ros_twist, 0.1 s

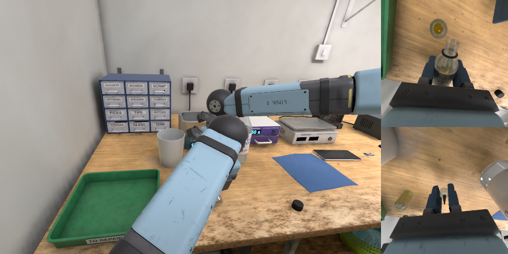R 687 98 49, 0 0 -100, 46 -89 0, 17. L 560 153 50, 30 6 -95, 20 -98 0, 38. Camera 225 262 363, 90 -16 -41, -16 -99 5

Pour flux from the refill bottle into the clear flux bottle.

right_twist: {linear: {x: 0.000, y: -0.001, z: 0.000}, angular: {x: 0.00, y: 0.00, z: 0.00}}
right_gripper: {position: 0.012}
left_twist: {linear: {x: 0.003, y: -0.092, z: 0.002}, angular: {x: 0.07, y: -0.62, z: -0.43}}
left_gripper: {position: 0.033}
